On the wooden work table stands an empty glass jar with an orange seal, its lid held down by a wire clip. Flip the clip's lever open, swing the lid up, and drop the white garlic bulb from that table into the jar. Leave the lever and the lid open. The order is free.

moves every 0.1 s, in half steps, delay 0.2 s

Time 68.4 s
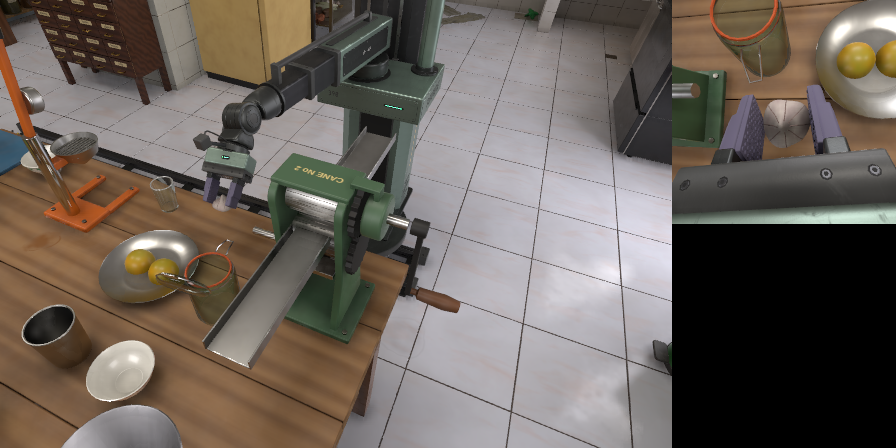C544 R443651410479563425404500527041e466620468

R503500400498496501500
R491504406502498499500
R484508417505500497500
R485508435508500498500
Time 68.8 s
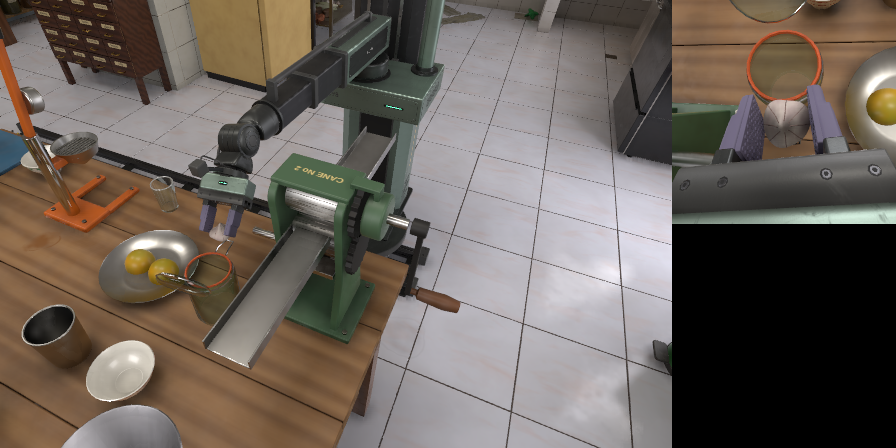C544 R444651389481563424403500524041e465621448

R488508454506500499500
R494504476504500500500
hold
hold
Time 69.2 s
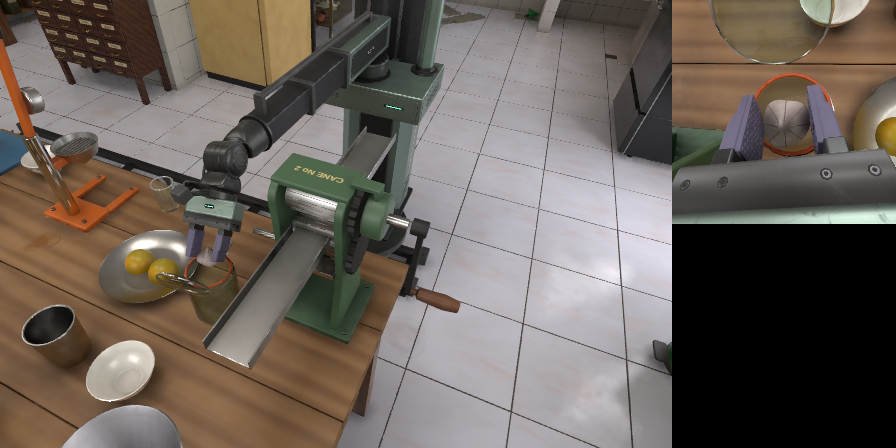C544 R442653378482567428403500524041e462620436

hold
hold
hold
R498514497510500497500
R496526493519500494500
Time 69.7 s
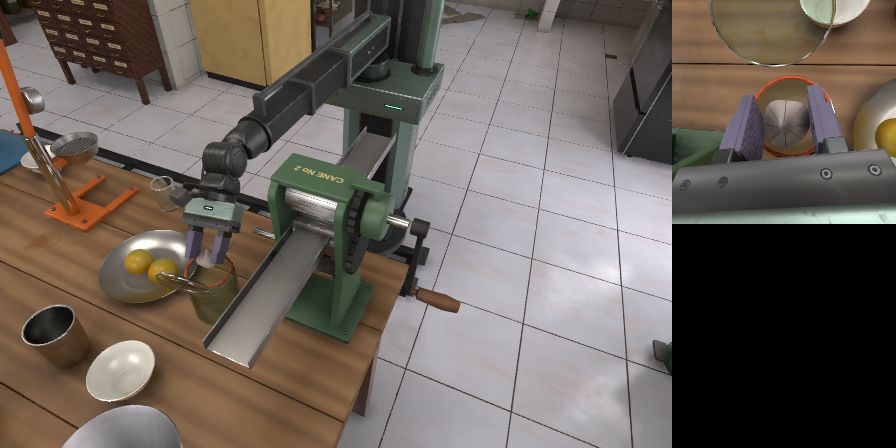C544 R442653378482567428403500524041e462620436

R497530490524500494500
R498526492522500495514
R499516494514500497500
hold
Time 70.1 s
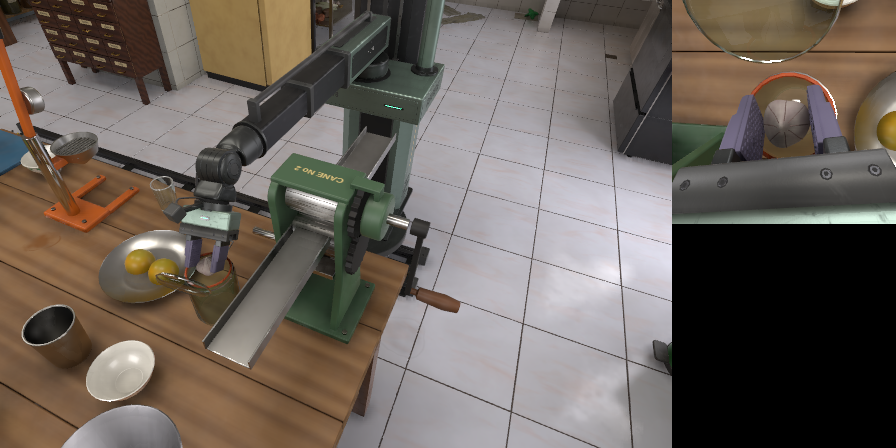C544 R441658376485578439403500524041e459620428

hold
hold
hold
hold
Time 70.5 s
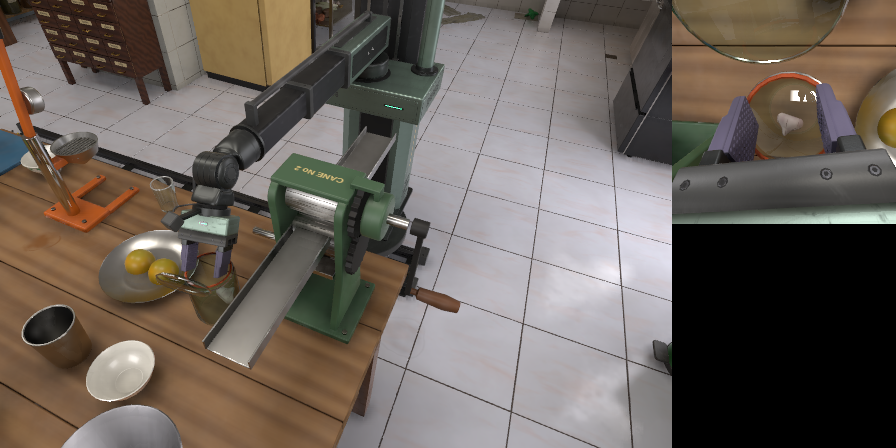C544 R441659376486579441403500524055e459620427

hold
R500492500490500503500
R502480503481500506520
R504468516473500506500
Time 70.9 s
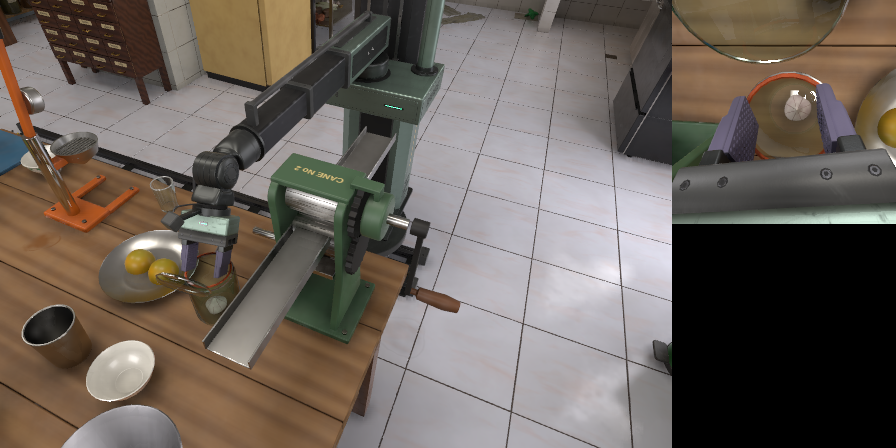C544 R441658376484576437403500524055e459621428

R507460533469500506500
R513458559470500508500
R520460581473500508500
R523470595481500506500
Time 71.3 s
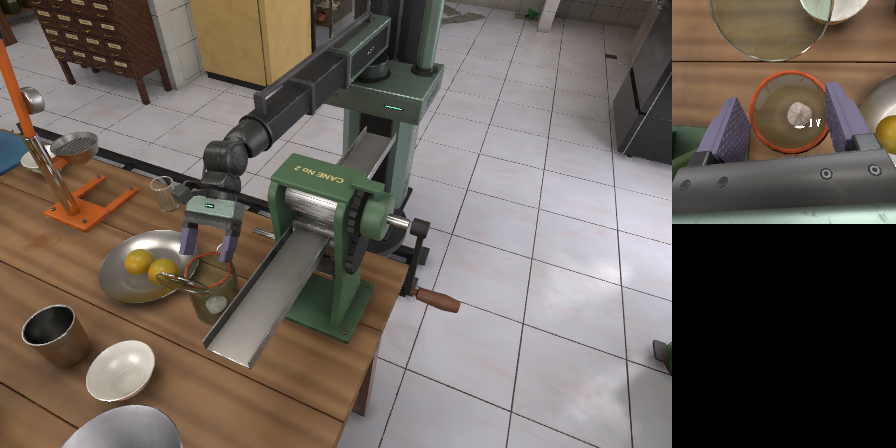C544 R444650386481560422403500524075e463621443

R523482595488500502500
R520490576
R514496554498500501500
R506500527
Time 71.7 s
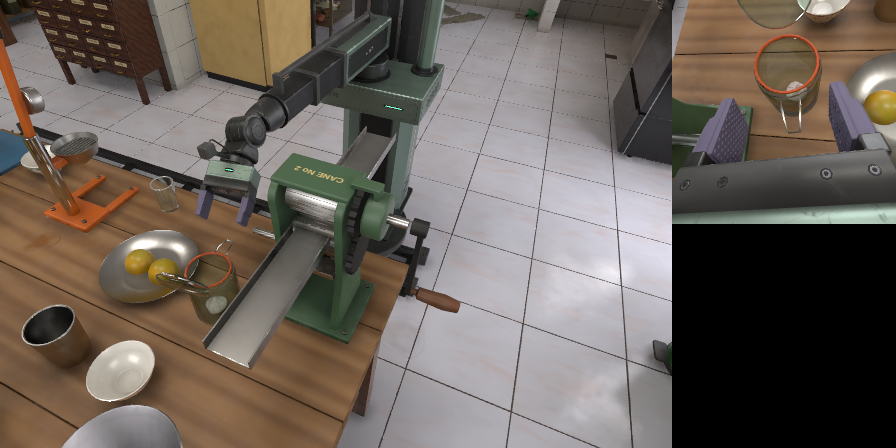C544 R448646404480553417403500524075e470620465

hold
hold
hold
hold
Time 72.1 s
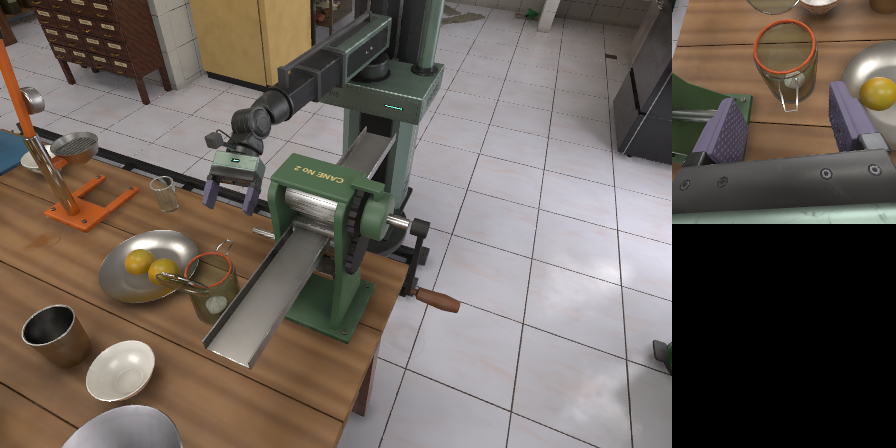C544 R449646406480553417403500524075e471620468

hold
hold
hold
hold
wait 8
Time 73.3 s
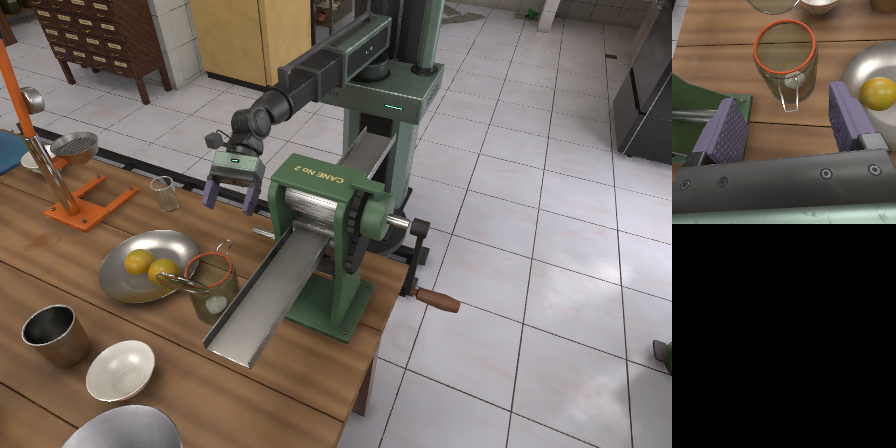C544 R449646406480553417403500524075e471620468

done
